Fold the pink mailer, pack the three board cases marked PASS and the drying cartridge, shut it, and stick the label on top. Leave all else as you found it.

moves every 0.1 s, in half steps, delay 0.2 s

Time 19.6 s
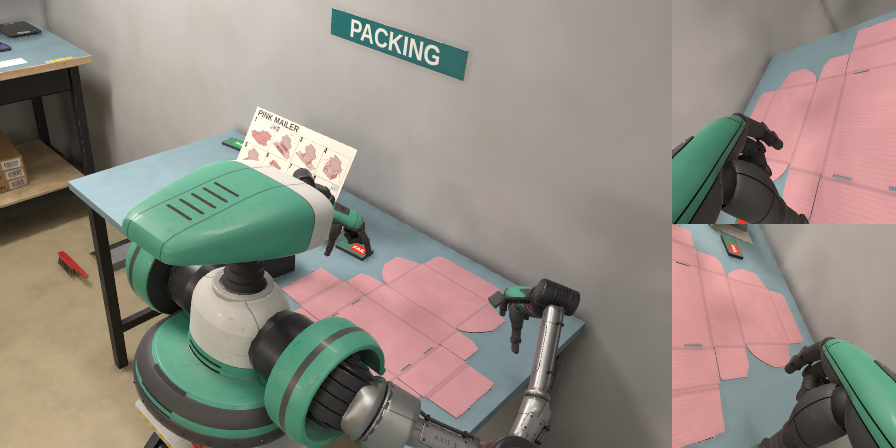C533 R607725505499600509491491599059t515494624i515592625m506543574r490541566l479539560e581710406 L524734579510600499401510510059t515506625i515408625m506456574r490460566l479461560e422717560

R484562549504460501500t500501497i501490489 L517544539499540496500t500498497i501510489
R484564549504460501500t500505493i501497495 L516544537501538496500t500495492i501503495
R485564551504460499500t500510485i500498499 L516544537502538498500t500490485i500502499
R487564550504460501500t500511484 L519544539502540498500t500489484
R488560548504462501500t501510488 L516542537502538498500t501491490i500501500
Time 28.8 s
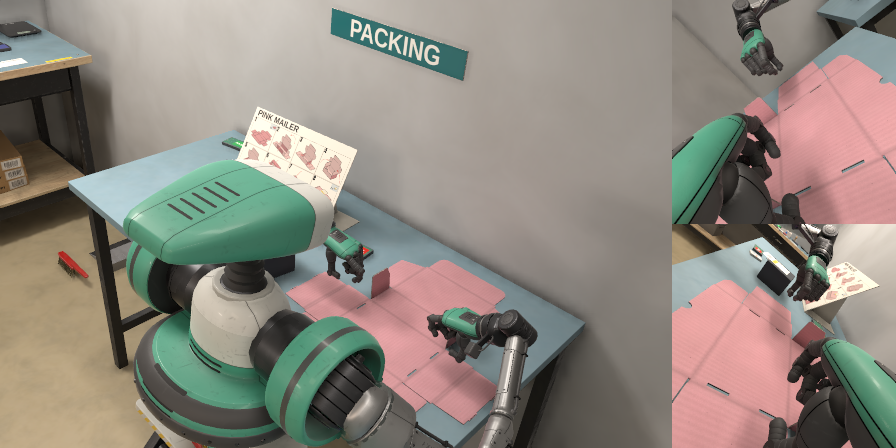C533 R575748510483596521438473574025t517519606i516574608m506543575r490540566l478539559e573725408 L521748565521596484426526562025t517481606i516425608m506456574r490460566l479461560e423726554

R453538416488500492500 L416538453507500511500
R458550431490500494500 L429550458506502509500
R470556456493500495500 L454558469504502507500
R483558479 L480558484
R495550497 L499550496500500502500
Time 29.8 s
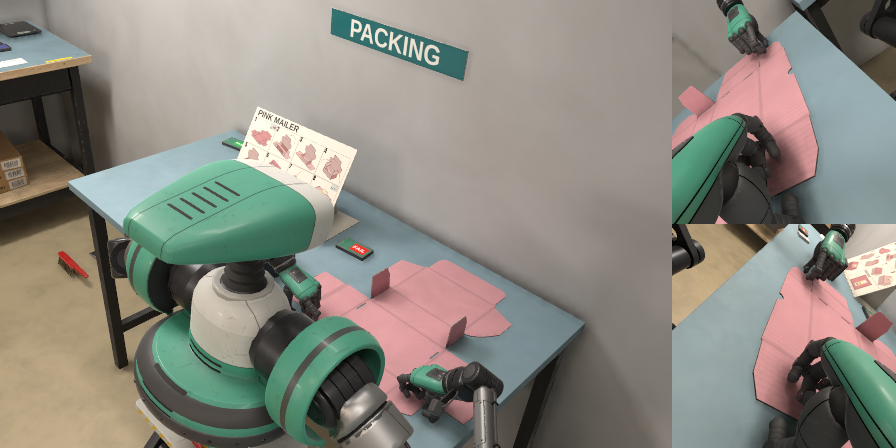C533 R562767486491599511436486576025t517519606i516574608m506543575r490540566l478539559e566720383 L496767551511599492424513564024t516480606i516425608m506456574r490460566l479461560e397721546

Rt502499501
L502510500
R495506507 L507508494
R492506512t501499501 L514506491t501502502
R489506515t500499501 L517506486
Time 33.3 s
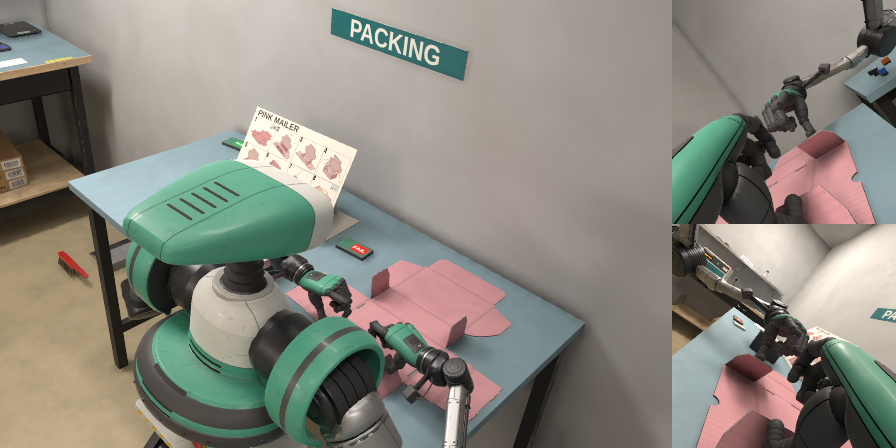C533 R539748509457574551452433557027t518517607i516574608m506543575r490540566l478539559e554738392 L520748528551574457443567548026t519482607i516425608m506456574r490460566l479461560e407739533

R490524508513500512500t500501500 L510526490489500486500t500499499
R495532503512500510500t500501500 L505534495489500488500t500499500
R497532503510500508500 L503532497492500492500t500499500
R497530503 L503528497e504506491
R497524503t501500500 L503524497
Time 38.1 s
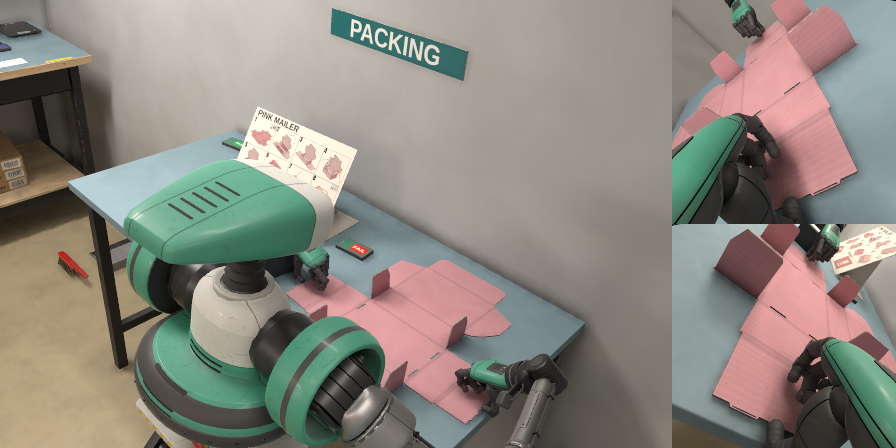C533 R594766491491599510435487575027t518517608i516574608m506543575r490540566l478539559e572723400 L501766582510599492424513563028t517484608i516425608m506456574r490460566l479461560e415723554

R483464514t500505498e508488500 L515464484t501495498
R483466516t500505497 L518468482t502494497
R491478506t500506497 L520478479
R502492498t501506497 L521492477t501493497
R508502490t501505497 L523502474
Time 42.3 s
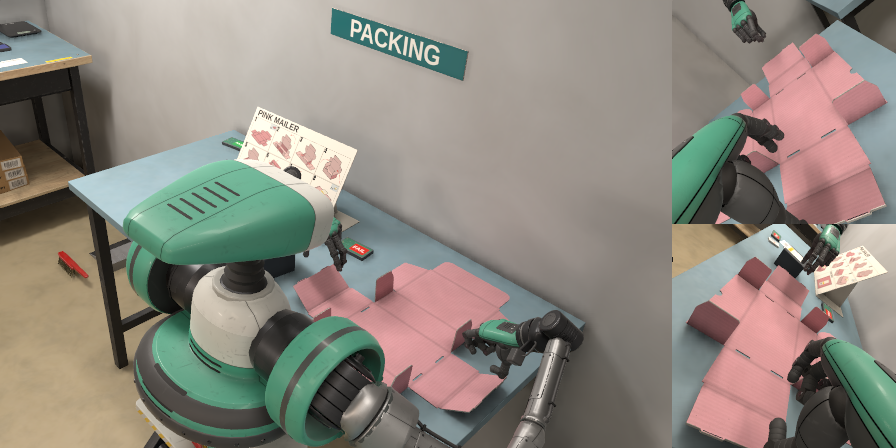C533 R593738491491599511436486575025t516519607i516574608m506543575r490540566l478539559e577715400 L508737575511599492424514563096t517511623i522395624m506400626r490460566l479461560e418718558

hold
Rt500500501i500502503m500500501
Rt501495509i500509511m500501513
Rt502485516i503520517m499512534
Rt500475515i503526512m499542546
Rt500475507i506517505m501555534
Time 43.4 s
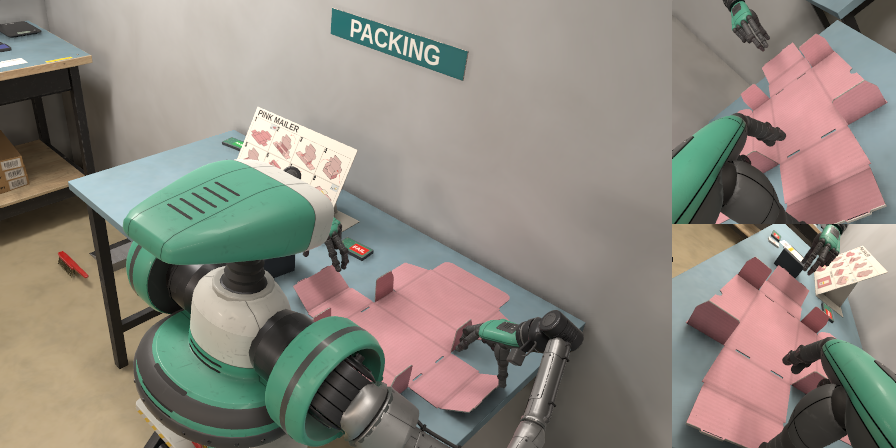C533 R593738491491599511436486575096t516488623i523604625m506603626r490540566l478539559e577715400 L508737575511599492424514563096t515512623i523396625m506394625r490460566l479461560e418718558

R465502526498498498500 L544502503498502502500t500492501i500503500m500504500
R432506552495498497500 L586504508495506503500t500487501i500508500m500510500
R411508569495498495500 L615504509495508505500t500485501i500510500m500513500
R413508569495498495500 L615504511495508505500t500487500m500513500
R410506567495498495500 L615502509497508505500t500487500i501508499m500513500
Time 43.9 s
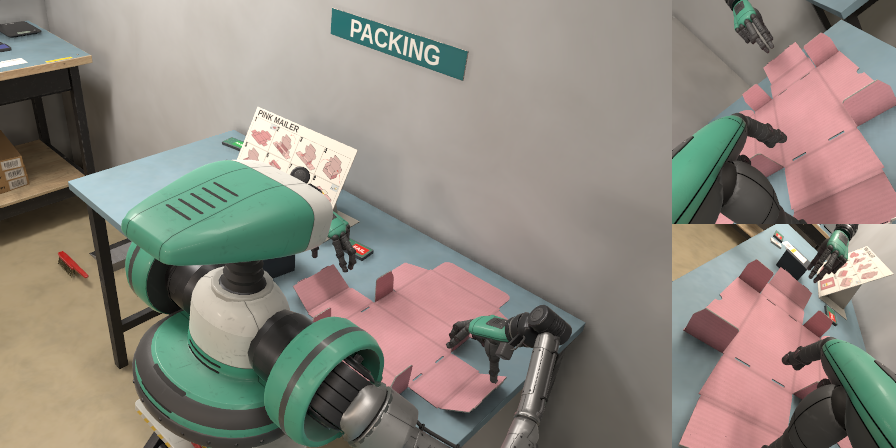C533 R587738495492599509435488575096t515488623i524603625m506606625r490540566l478539559e577717403 L515738576510599490424514564090t515505624i523401626m506398625r490460566l479461560e427719560

R410506567497498495500 L611504510497508503500t500486500i501511500m500512500
R410506567497496497500 L605514510498506502500t500487500i500512500m500512500
R412506567495496497500 L592530508498504502500t500495500i500512500m500512500
R412506567495498497500 L559544505t500498500i500510500m500505500
R412510565497498495500 L525550503t500498500i500505500m500504500
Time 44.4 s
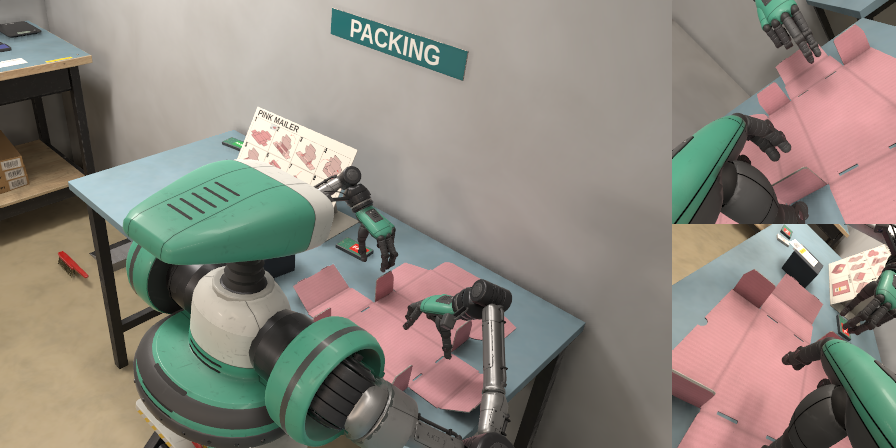C533 R565740513496600504433494574096t515488623i524603625m506606625r490540566l478539559e576722417 L543740578505599485428514568050t515484624i524418626m506419625r490460566l479461560e459711559

R417524559497498497500e483508563 L504546501i500503500m500502500
R428544553497498497500 L500534500t500499500i500502500m500501500
R456572532 L500518500t500491498i499506499m500505499r500500498l500500498
R483588514 Lt500498500i500502500m500501500r499500500l500500499
R500584500 Lt500492498i500503499m500504499r500500498l500500499
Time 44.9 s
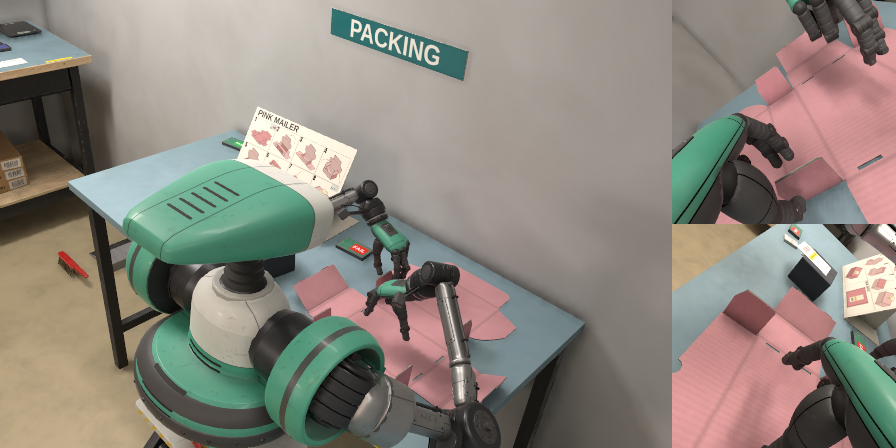C533 R544745528499600500431500572096t515488623i524603625m506606625r490540566l478539559e572724434 L550750579504599484429514569038t515480624i524427625m506427625r490460566l479461560e469709556

R502568498 Lt500503501i500497501m500498501r500500501l500500501
R502548498
R500534500 Lt500505501i500497500
R500524498
hold
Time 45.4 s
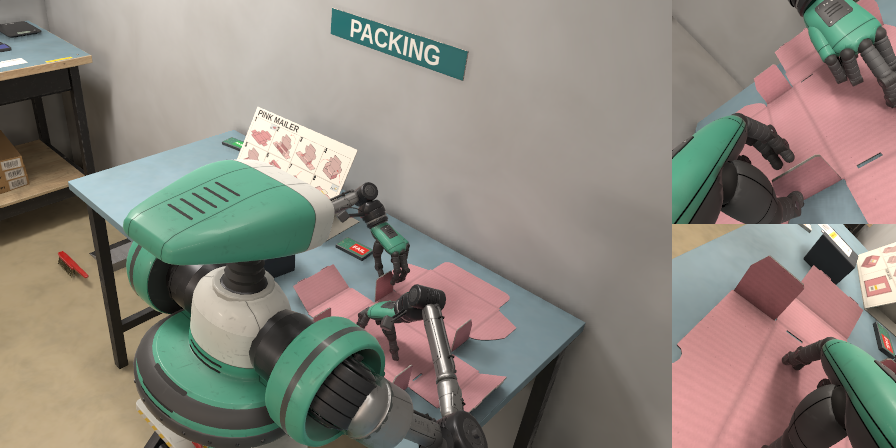C533 R542763530499600501431499572096t515488623i524603625m506606625r490540566l478539559e568730432 L550751579504599484429514569033t515476624i523429626m506428625r490460566l478461559e469710556

R502522498
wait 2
Rm500502502
Rt500502501 L503500503
Rm500503502 L504502507
L504502507
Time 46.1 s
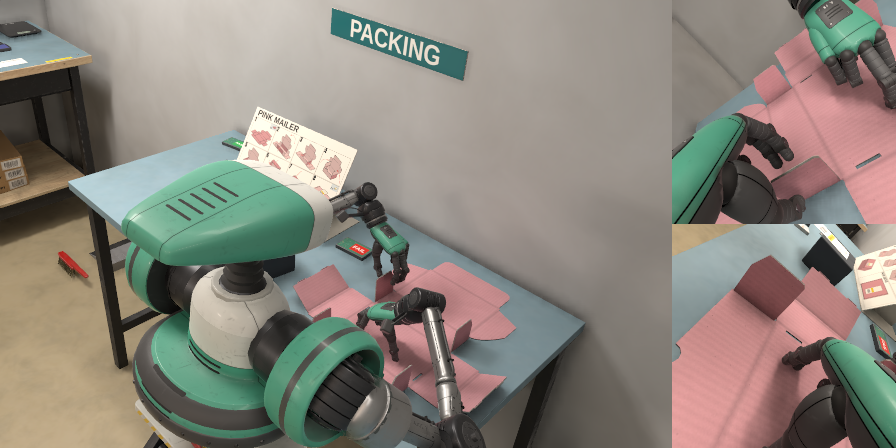C533 R542763530499600503431497572096t515487623i524603625m506605624r490540566l478539559e567730431 L550751579504599485429514569036t515479624i523428625m506427625r490460566l478461560e469710556

hold
hold
Lt500498500m500502500
Rm499504501 Lt500495500i500504500m500505500
Lt500495500
Lt500495500i500504500m500505500
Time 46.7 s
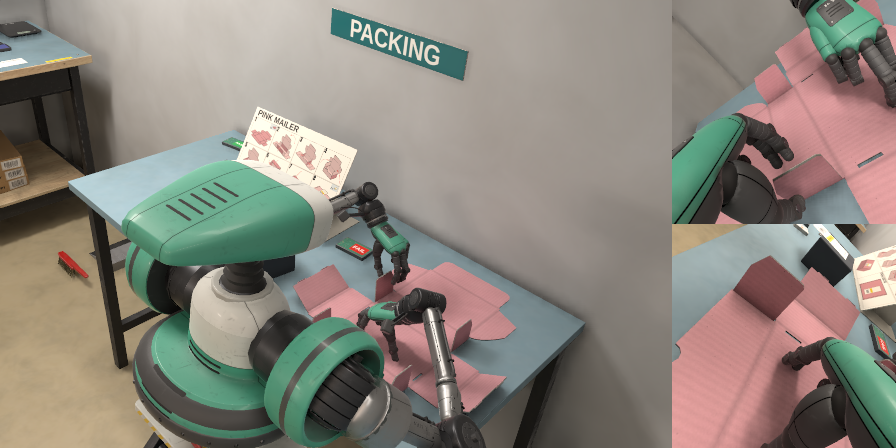C533 R542763530499600503431497572096t515488623i524603625m507605625r490540566l478539559e567731431 L551751579504599485429514569036t515479624i523428625m506428625r490460566l478461560e470709555

Rm499504500 Lt500496500i500504500m500505500
Lt500496500m500505500
Rm499505500 Lt500496500i500504500m500505500
Lt500496500i500504500m501505500
Lt500496500i500504500m501505500
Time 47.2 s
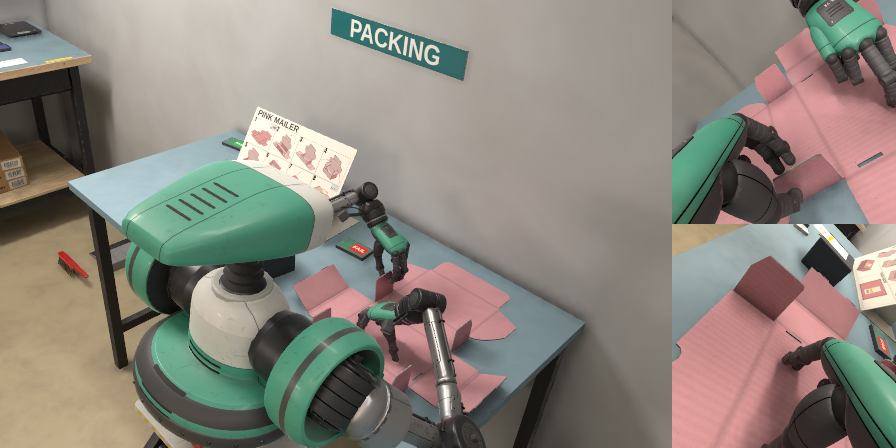C533 R542763530499600503431497572096t515488623i524603625m506606625r490540566l478539559e567731431 L551751579504599485429514569021t515471624i524434625m506436625r490460566l478461560e470709555

Lt500496500i500504500m500505500
Rt501502500 Lt500496500i500504500m500506500
Lt500496500i500504500m500506500
Rm499505500 Lt499496500i500504500m500506499
Rt501502501 Lt499496500i500504500
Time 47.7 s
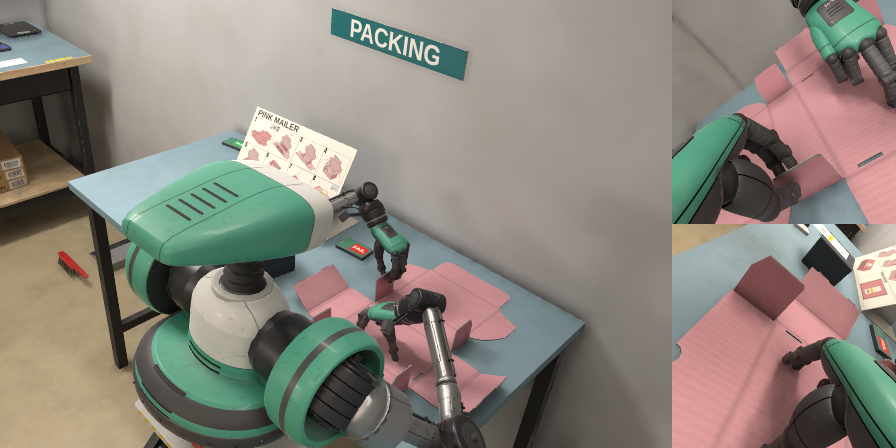C533 R542763530499600503431497572096t515488623i524603625m506606625r490540566l478539559e567730431 L551751579504599485429514569008t516465624i524440625m506444626r490460566l478461560e470709555

Lt500501500i500504500m500501499
Lt500501500i500504500
Li500505500
Lt500491498i499502499m499504499
Rt501502500m499505501 Lt502481493i498505497m499508496r500500497l501499498
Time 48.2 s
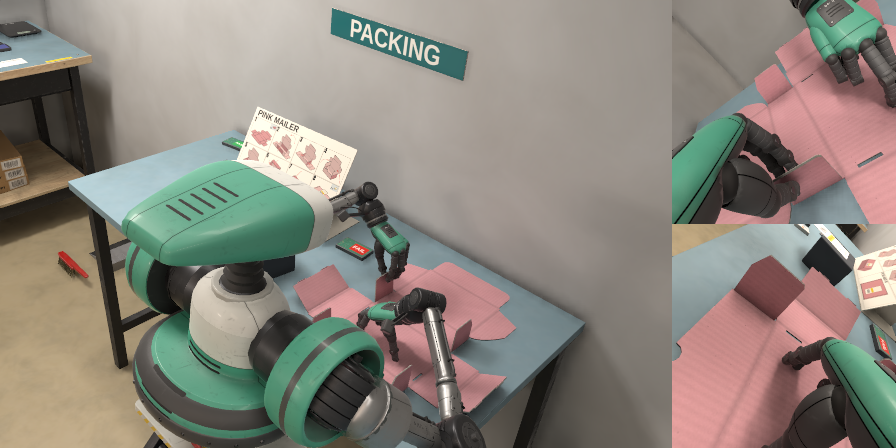C533 R542763530499600503431497572096t515488623i524603625m506606625r490540566l478539559e567730431 L551751579504599485429514569002t515464625i524446625m507447625r490460566l478461560e470709555

Lt503473489i498509495m499511494
Li498510495m499512493r500500497l501499497
L495496495505500495500m498513493r500500497
Rt500503500m498505500 L484490485512498489500r500500497l500500498
Rt500503500m498505500 L477488479515496484500r500500497l500500498e415550515
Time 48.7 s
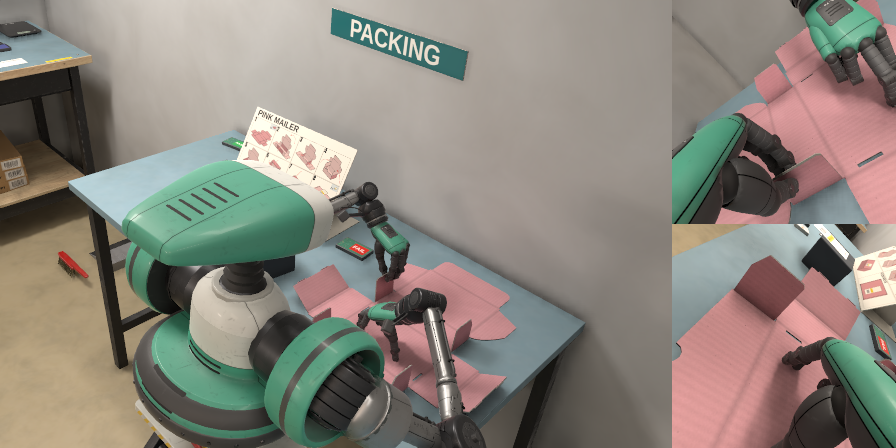C533 R542763530499600503431497572096t515488622i524603625m507606625r490540566l478539559e567730431 L551751579504599485429514569000t515460624i524448624m508448625r490460563l479460557e470709555

Rt500504501 L474490475515496482500r500500497l500500498
Rt502505501 L475494473515498482500
Rt500505501 L475498471517498484500i498509496r500499497l500499498
Rm498501500 L475502469517498484500
Rt500505501 L473504469515496484500
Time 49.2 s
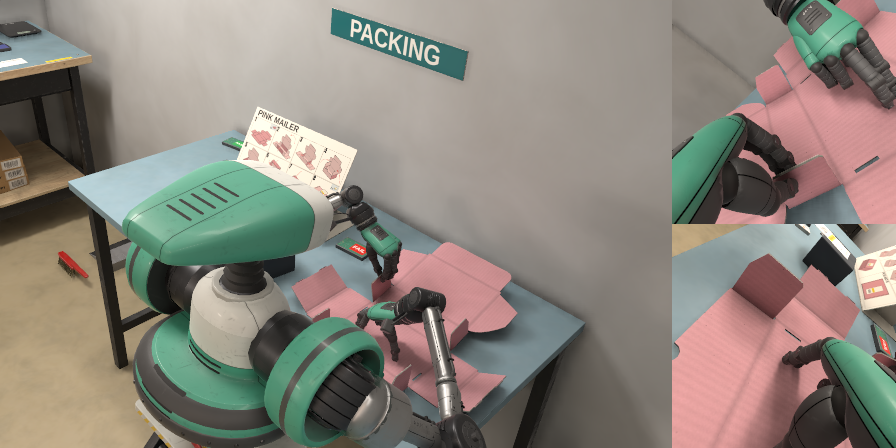C533 R542763530499600503431497572096t516487622i524604625m507609625r490540566l478539559e568731431 L547748575517599498429514569000t515461624i523448624m509448625r490460559l479460554e452719558

Rm497499501 L473510471515496484500r500499499l500499498
R500522500t500505501 L475514471515498484500
Rt499505501m497498502 L475518473515498484500
Ri500503499m497497502 L474522473513498485500t507476489m496514492r499498499
Rm498496502 L474524477510498490500
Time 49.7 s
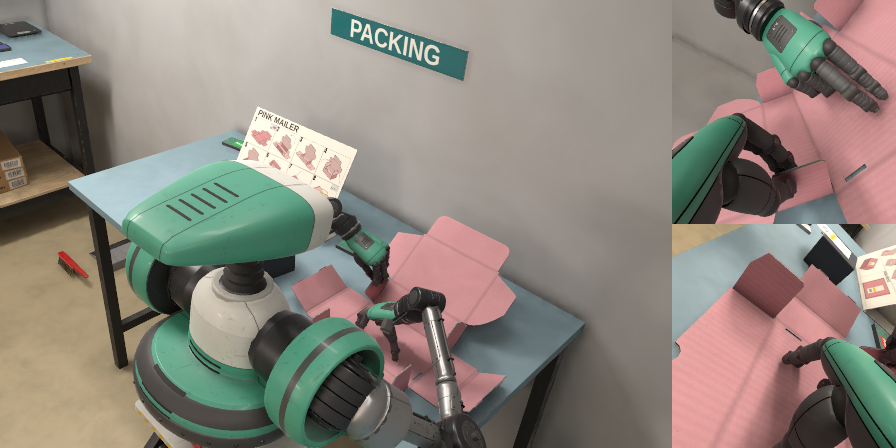C533 R542763530499600502431498572096t516488622i524604625m507610624r490540566l478539559e568730432 L541747568532594514429513569000t513460624i523448624m509448625r490459557l478458551e435725556

Ri500502499 L477528479
Rm498495502 L482530482
L482532484t509476490
Rm498494502 L485536487
Rm498493502 L485538489
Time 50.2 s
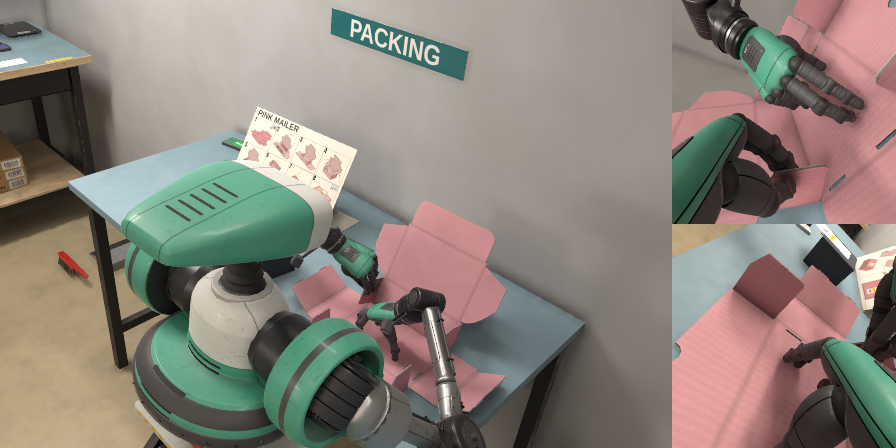C533 R542763530499600502431498572096t515488622i524606624m506610625r490540566l478539559e568730431 L536750562540589523429514569000t512460623i523448624m508448625r490457556l478458551e423728553

L488536492
Rm499492502 L493534497
L496530501
Rm499492502 L498528502
Rm499491503 L499522504t507477490m496515491
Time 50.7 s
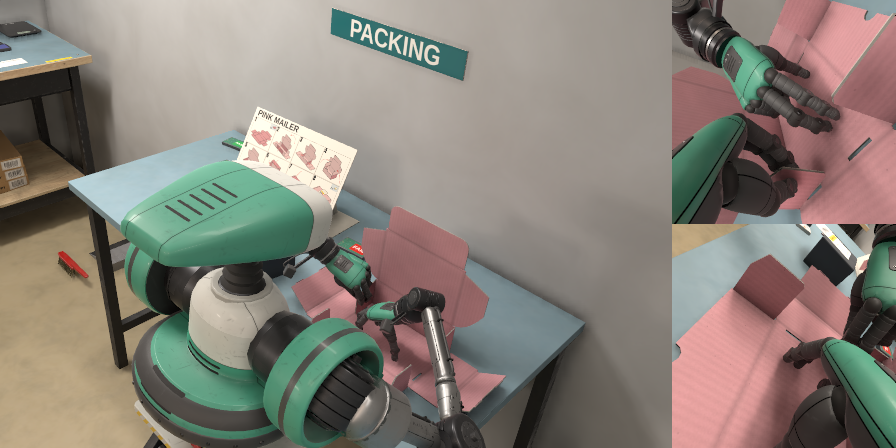C533 R542763530499600503431498572096t515488622i524606624m506609625r490540566l478539559e567731432 L532754558540589522430514570000t514460624i523447625m508448625r490457556l478458551e419729551

hold
Rm499490503 L501522506
hold
Rm500490502
Rm500489502
hold
hold
Rm500488502 Lt509477490
hold
hold
Rm500487502
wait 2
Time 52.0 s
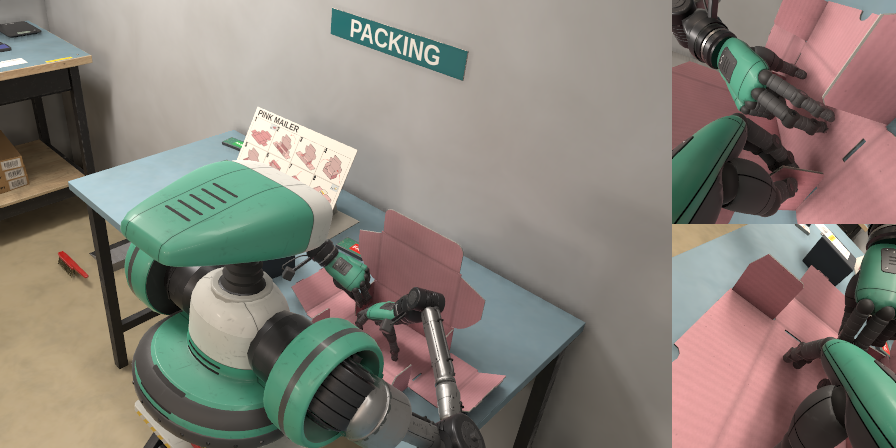C533 R542763530499600503431497572096t515488622i524606624m506608625r490540566l478539559e567731432 L532755558540589522430514570000t515460624i523447625m508448625r490457556l478458551e418729551

Rm499486502
R503506497t500514503i500491501m500490501
R503468495t500519503i500485502m500487501
R503432485498498502500t500519502i500485501m501487500
R504412462510496510500t500512500i500487500m500489500 Lt503476490m497512495
R506426433518496516500t500508500i500489500m500488500
R510442414523496521500t500507500i500488500m500488500
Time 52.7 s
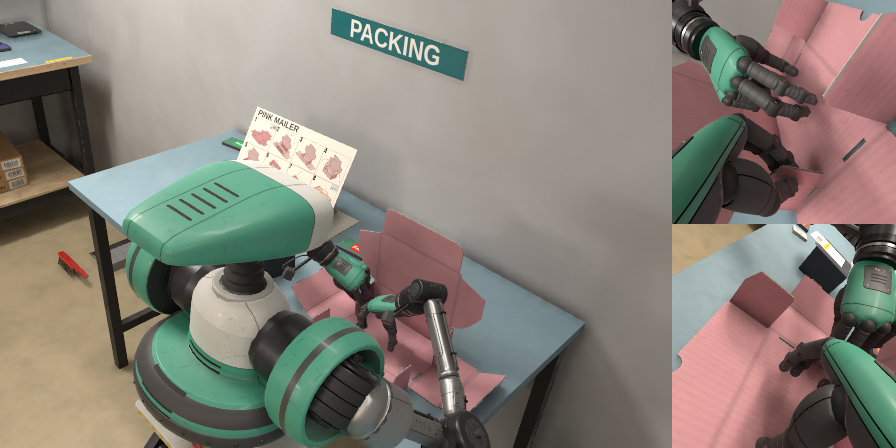C533 R542755528498600502430497572071t515506625i524590625m506594625r490540566l478539559e569729432 L532756558540589522430514570000t515460624i523447625m508448624r490457556l478458551e418729551

R512452407526496523500t500508500i500488500m500488500 Lt505478490i497511495m500514492
R516458404528498523500t500509500i500495500m500488500
R521468401526498517500t500503500i500495500m500495500
R531484401522502505500t500502500m500495500
R536502406519504494500t500502499m500498499
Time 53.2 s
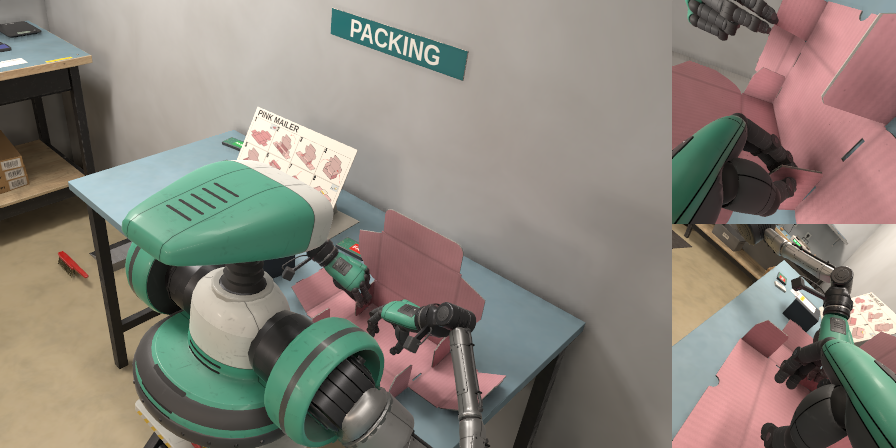C533 R544740507481595524432469566042t515518625i524575625m506575626r490540566l478539559e570728405 L532756558540589522430514570000t514459623i522447625m507447625r490457556l478458551e418729550

R532520423517508486500t501517496i499492498m500490497r500500498l501500498
R522534444518508482500t500502500i500499500m500499500r500499500l501500500e470428400
R506546472518510482500t500507499i500497499m500497499r500500499l500500499e470452431
R496552493518510482500t500493502i501504501m500504502r500500501l500500501e471482459
R493546504513508487500t500495501l500500501e472510477
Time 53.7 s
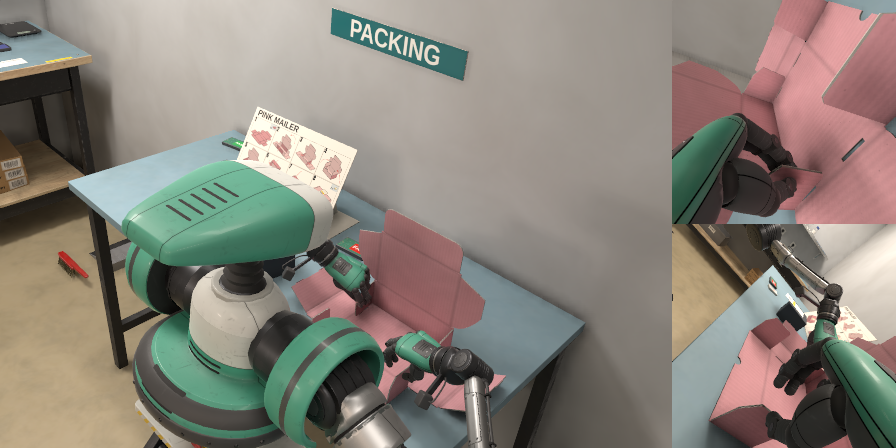C533 R551743488491590542432464564028t515527623i523569625m506570624r490540565l479539559e563714374 L532756558540589522430514570000t514459623i522447625m508447625r490457556l478458551e418729550

R495532505510504490500
R499518504505502495500i500501500m500501500
R500508502
hold
hold
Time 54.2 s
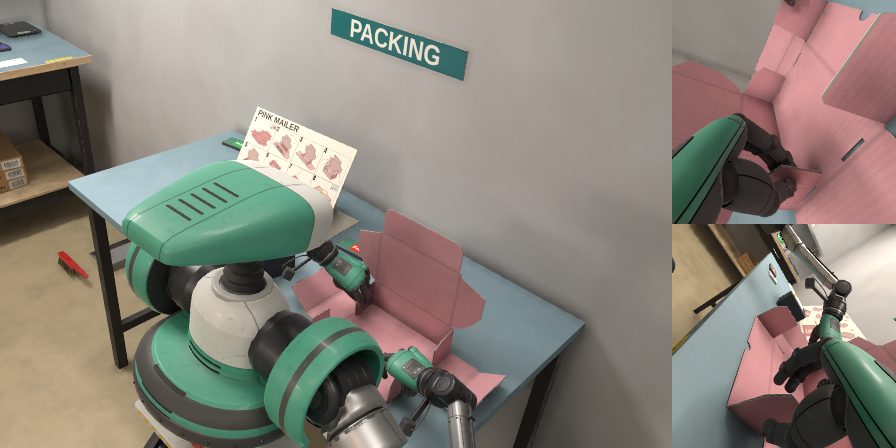C533 R550752488502586550432464564036t515521624i524572625m506572626r490540566l479539559e557714368 L532756558540589522430514570000t514459623i522447625m508447625r490457556l478458551e418729551

hold
hold
R501502504
Lm497515492
hold
R503500503
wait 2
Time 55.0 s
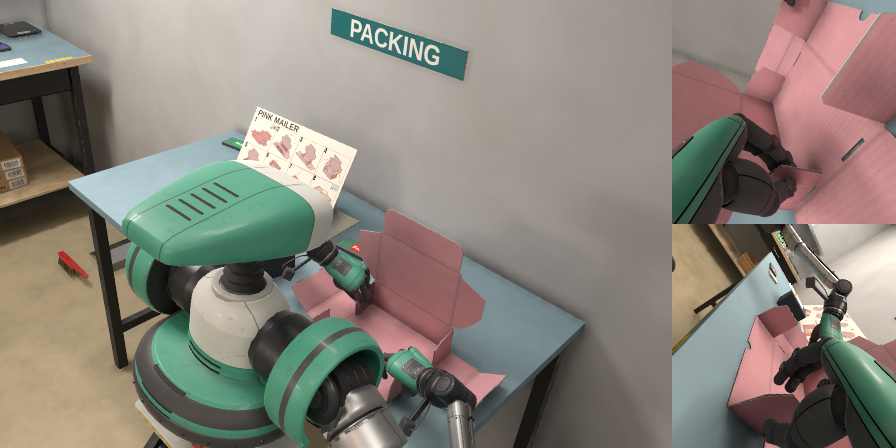C533 R550752488502586550432464564036t515521624i524572625m506572625r490540566l479539559e558714368 L532756558540589522430514570000t514459623i522447625m507447625r490457556l478458551e418729551

Rt500504500i500497500m500496500
Rt500506500i500495500m500495500 Lt505479491i499511496m497515491
Rm500495500
Rt500505500i500495500m500495500
Rt500504500i500495500m500495500
Rt500504500i500495500m500495500
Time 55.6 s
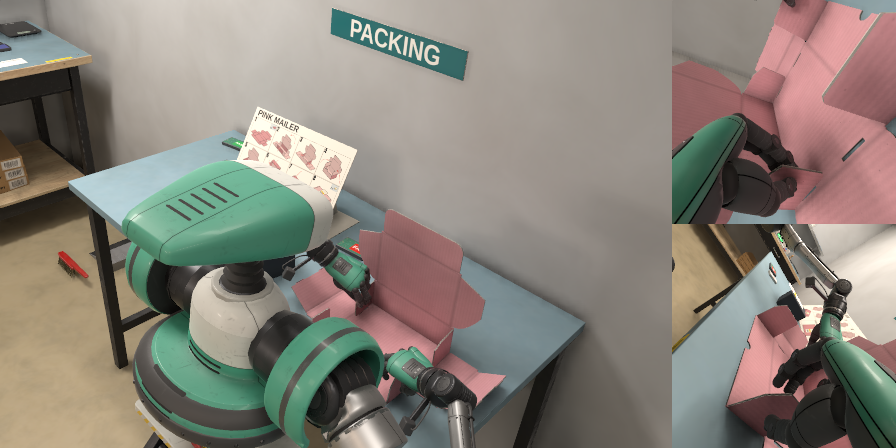C533 R550752488502586550432464564027t515526624i524568625m506568625r490540566l479539559e558714368 L532756558540589522430514570000t514459623i523447625m508448625r490457556l478458551e418729551

Rt500504500i500495500m500495500
Rt500505500i500495500m500495500
Rt500505500i500495500m500495500
Rt500505500i500495500m500495500
Rt500505500i500495500m500495500 Lt505479491m496516490
